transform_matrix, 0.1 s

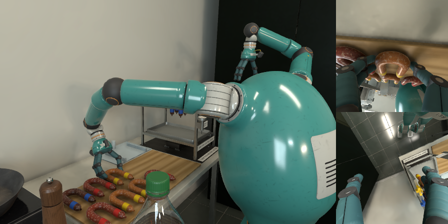R 329 -279 402, 0 0 -100, 0 100 0, 126, tips 0 -75 146, 12 74 147, -12 74 147. L 394 452 30, -56 -14 -82, 35 -93 -8, 73, tips 0 48 145, 12 -43 146, -12 -43 146. Base. Camera -476 757 504, 81 -54 -23, -55 -83 1
right matrix: -1.000 0.002 0.001 0.329 0.002 1.000 0.002 -0.279 -0.001 0.002 -1.000 0.402; gripper: 0.126; thumb: 0.000 -0.075 0.146; index: 0.012 0.074 0.147; middle: -0.012 0.074 0.147
left matrix: 0.752 0.345 -0.562 0.394 0.328 -0.935 -0.136 0.452 -0.572 -0.082 -0.816 0.030; gripper: 0.073; thumb: 0.000 0.048 0.145; index: 0.012 -0.043 0.146; middle: -0.012 -0.043 0.146
base: 0.000 0.000 0.000

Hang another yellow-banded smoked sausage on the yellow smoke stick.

left matrix: 0.751 0.345 -0.563 0.394 0.330 -0.935 -0.132 0.453 -0.572 -0.087 -0.816 0.029; gripper: 0.054; thumb: 0.000 0.028 0.143; index: 0.012 -0.029 0.145; middle: -0.012 -0.030 0.145
